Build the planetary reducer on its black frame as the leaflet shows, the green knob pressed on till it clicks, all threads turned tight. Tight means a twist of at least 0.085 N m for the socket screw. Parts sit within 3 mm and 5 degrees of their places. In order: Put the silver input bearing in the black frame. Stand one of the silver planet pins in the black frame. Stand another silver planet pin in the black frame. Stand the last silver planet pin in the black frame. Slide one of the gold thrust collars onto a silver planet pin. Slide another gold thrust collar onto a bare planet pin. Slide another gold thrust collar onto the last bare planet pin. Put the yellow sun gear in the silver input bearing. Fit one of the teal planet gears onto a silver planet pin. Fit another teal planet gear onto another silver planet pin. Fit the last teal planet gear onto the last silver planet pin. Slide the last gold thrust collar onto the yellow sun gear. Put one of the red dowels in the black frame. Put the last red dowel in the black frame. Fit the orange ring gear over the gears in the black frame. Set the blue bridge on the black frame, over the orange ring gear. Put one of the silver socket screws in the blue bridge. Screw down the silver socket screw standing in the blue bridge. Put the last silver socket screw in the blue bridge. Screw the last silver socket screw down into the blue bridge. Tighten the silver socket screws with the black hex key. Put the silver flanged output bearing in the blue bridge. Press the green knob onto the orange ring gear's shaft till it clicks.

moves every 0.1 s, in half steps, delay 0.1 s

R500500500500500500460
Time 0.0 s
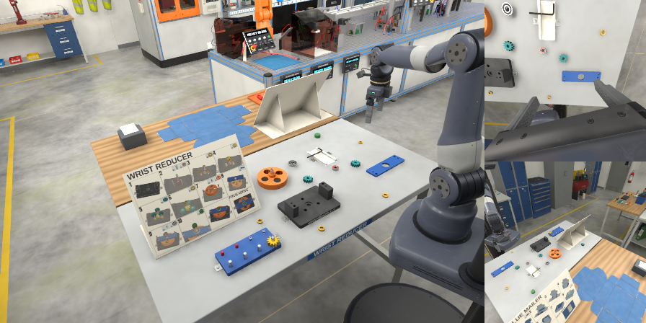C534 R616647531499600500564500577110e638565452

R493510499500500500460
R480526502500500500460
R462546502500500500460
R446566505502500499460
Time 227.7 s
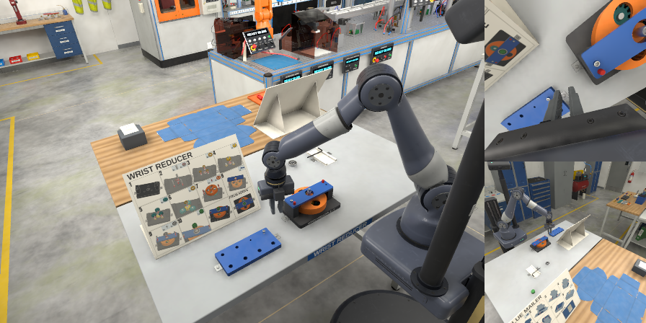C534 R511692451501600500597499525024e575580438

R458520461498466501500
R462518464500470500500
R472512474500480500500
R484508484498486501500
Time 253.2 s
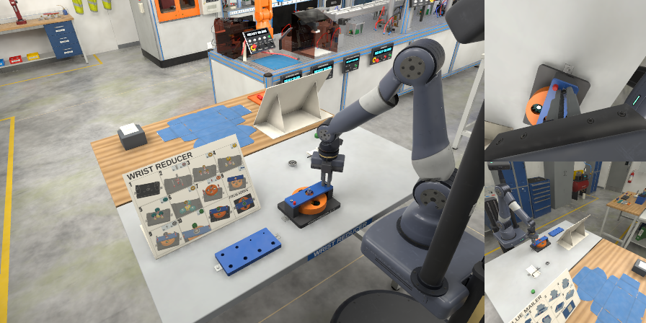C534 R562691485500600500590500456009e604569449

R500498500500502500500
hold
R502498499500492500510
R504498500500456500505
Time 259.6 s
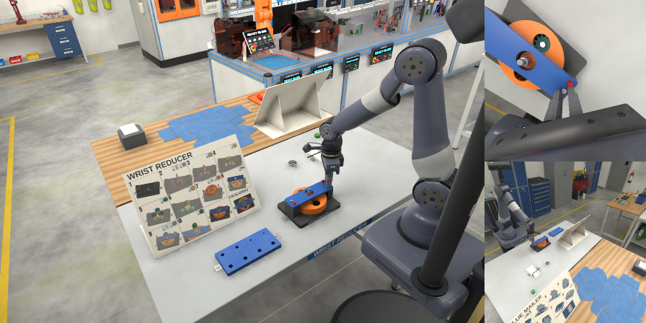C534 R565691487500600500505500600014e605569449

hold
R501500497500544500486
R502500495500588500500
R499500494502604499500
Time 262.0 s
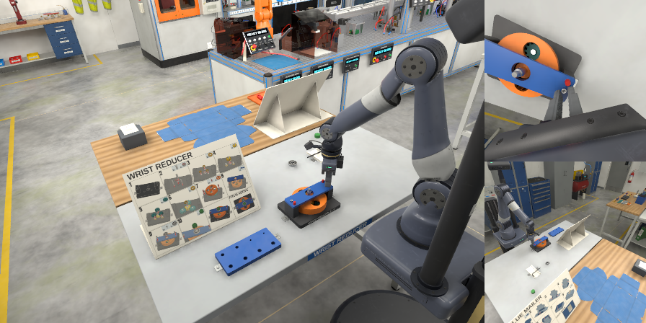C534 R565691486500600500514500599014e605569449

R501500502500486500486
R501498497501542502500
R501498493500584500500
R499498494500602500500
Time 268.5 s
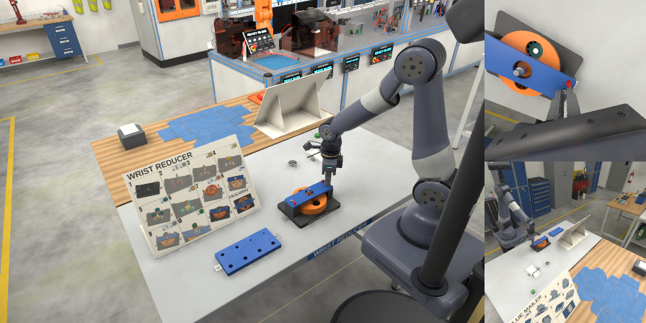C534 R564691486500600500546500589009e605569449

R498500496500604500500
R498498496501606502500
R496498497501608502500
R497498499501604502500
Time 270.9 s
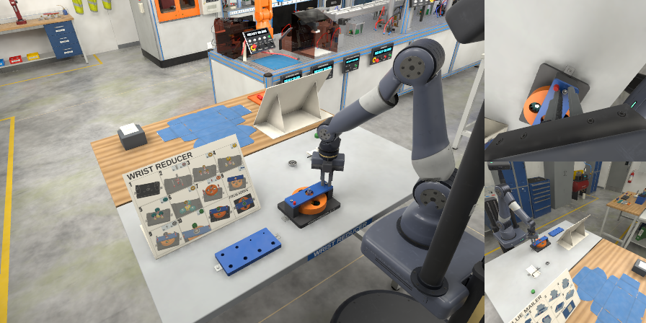C534 R563691485500600500600500495014e604569449

R507498501500392500500
R505498502498394501500
R505500502497394499500
R504500503500392500500
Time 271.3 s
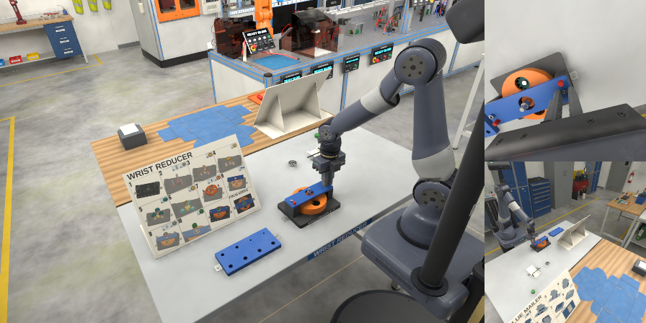C534 R564691486500600500580500561014e605569449

R504498503500392500500
R505498504500402500486
R502500504500440500500
R501500502500480500500
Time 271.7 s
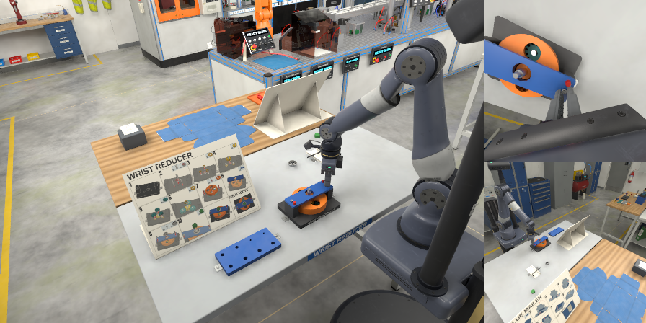C534 R564691486500600500525500597009e605569449

hold
R502500499500508500500
R501500497500544500500
R500500496500584500500
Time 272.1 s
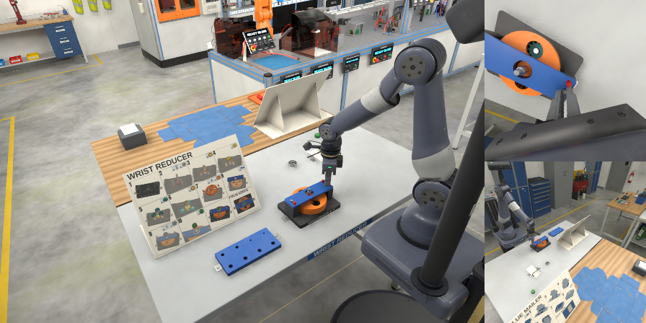C534 R564691486500600500537500593009e605569449

R498500496500604500500
R498500496500608500500
R498500496500608500500
R496500497501606502500
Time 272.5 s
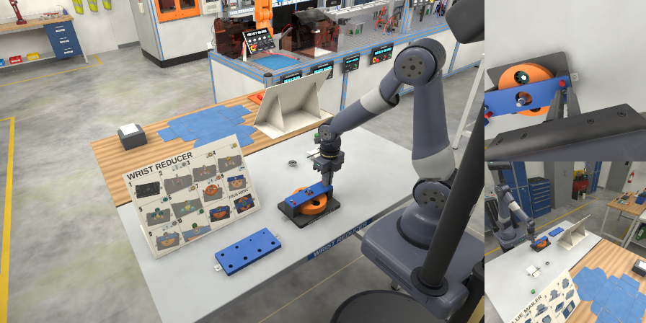C534 R563691485500600500592500538009e604569449

R497500499501606502500
R497500499500600500500
R498500501500562500500
R500500500501522502510
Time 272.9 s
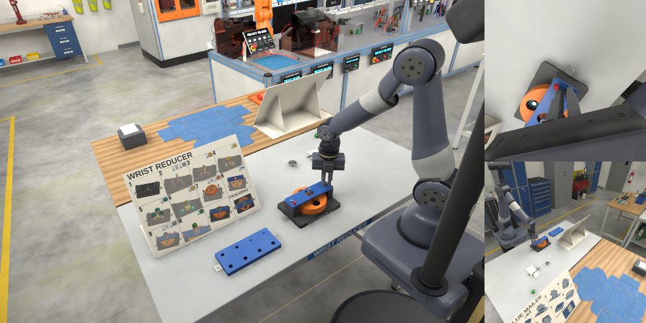C534 R563691485500600500596499474009e604569449

R500500500501504502505
hold
hold
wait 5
R498474501500498500500
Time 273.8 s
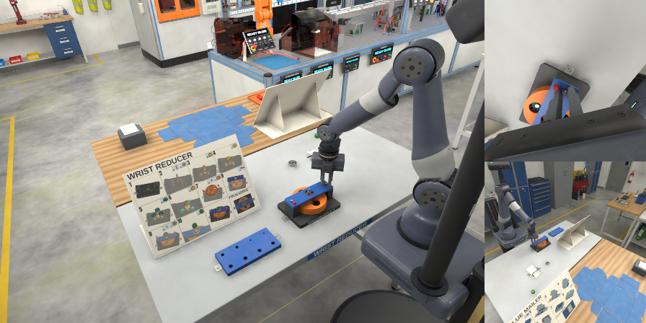C534 R562691485500600500596500472014e604569449

R492452502499494498500
R472458504499482498500
R451478506500470496500
R440494508499464494500
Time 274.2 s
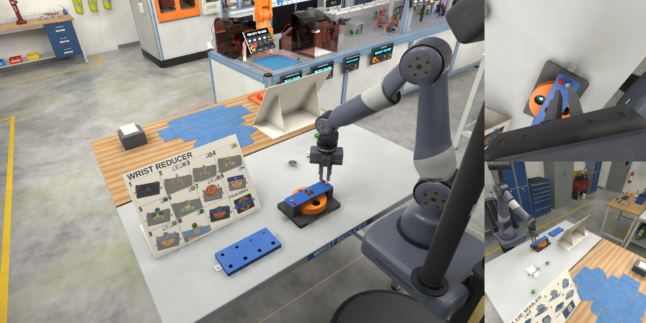C534 R558684486501600500598499481014e604568447

R439506509500462496495
R439510509500462496500
R441510509500462496500
R448510513500462496500
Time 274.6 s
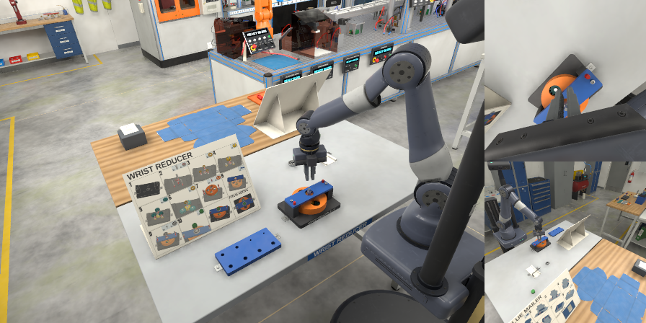C534 R544685488505600501599495510008e593573451

R457508517501462497500
R469508522501462497500
R483510527503464496500
R497510536503462496500
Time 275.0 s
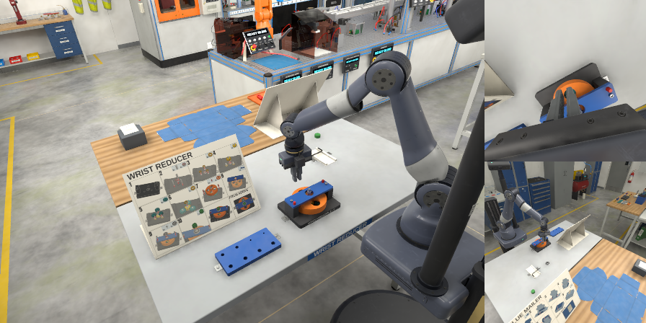C534 R535687492508600503592491538008e586577454

R508508544503462496500
R521508548503462496500
R531510552503462496500
R536508553503464496500
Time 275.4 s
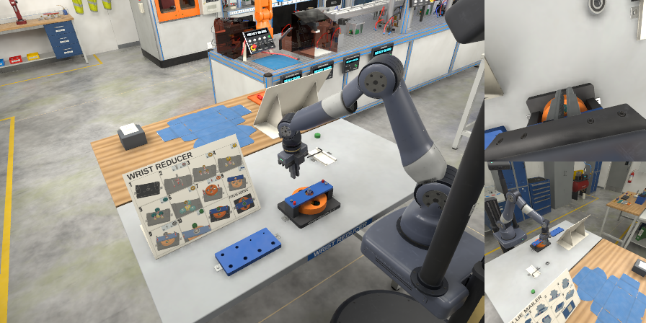C534 R537690501509599508577488563008e586579459

R537508555503462496500
R534508554505462497500
R537510555505462497500
R537510555504462498500
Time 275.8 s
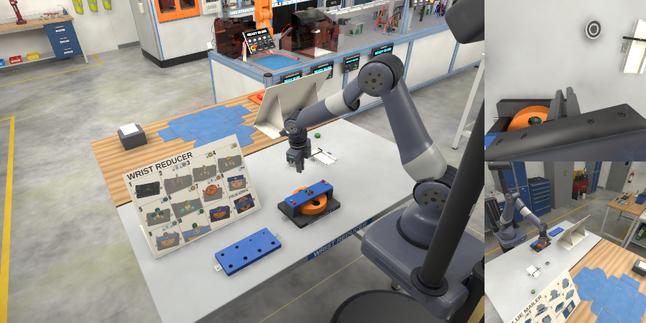C534 R544692514509599513555484582008e589580464

R535508556504462498500
R534508554505462497500
R536508553505462497500
R536508553506462499500
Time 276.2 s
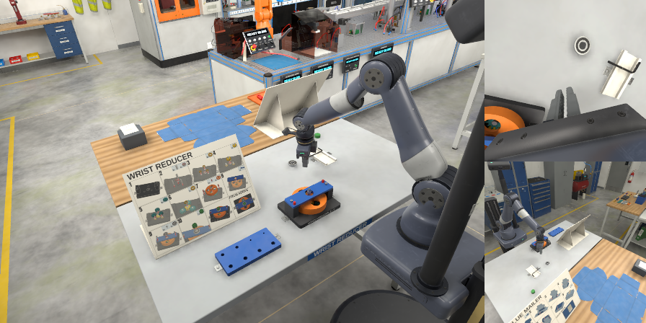C534 R553694528506598519526481595008e592581469

R535508556504462500500
R534510554504464500500
R532510555504464500500
R534508554507462501500
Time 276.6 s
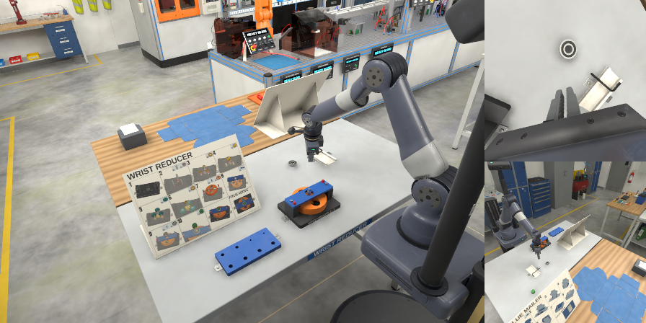C534 R559697539501597522502478597008e596583475

R534508554505460502500
R533508552504462500500
R533508552504462500500
R531508549505464502500
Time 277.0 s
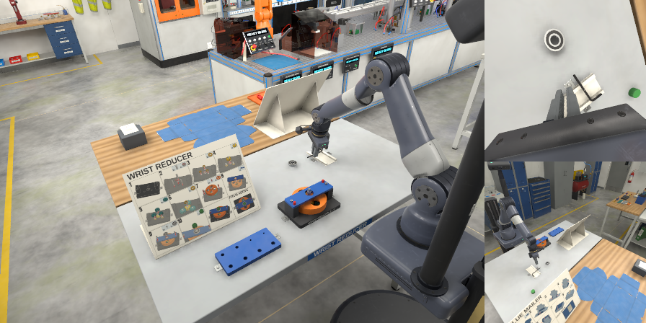C534 R566699551493597525474474593008e601586481

R529508545505466502500
R523504533504474503500
R515504524503484501500
R508500511503492501500
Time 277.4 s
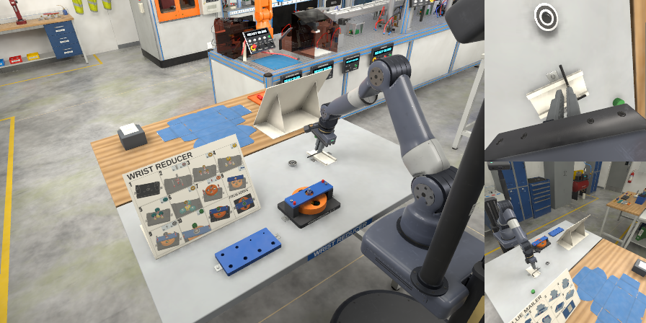C534 R571700560486596526454471584008e604589486

hold
R502498499500500500500
hold
hold
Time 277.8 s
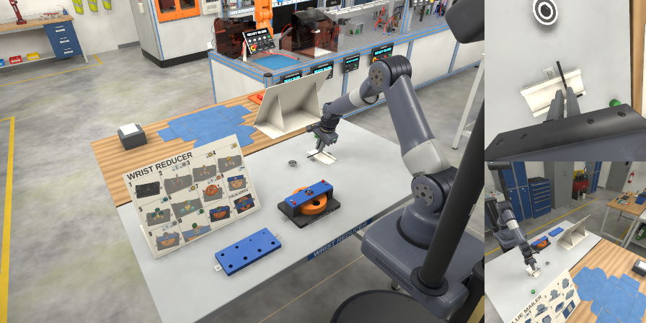C534 R572701561485596526452470583008e604589487

R501498497
hold
R500498496
R500498496
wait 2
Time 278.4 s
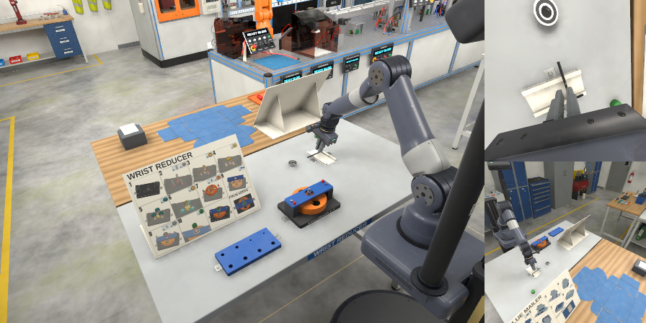C534 R572700561485596526452470583008e604589486

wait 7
R497510504
R493522508
R492526507
R496520505500498500500
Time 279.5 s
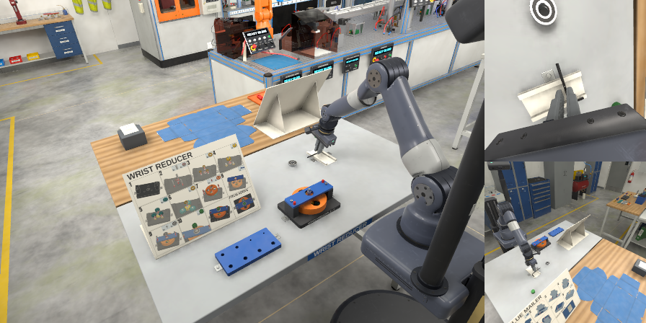C534 R570704562486596526452470583008e603592489

R497518504
R499514503
R500506500
hold
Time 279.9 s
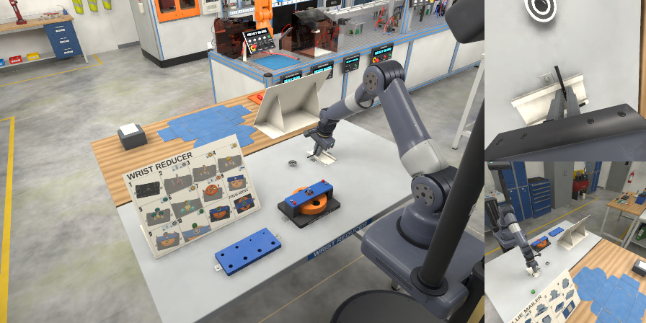C534 R570708563485596525451471582008e602594491

R502498499500500500497
hold
hold
R502500499
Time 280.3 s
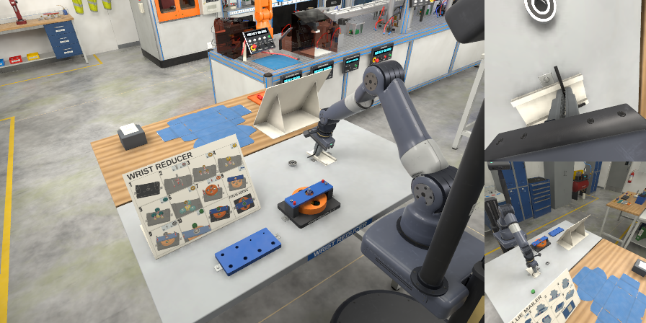C534 R570708563485596525451471582005e602594491

R502498499
R502490499500500500497
R502480499
R501470497
R501466497501502502504
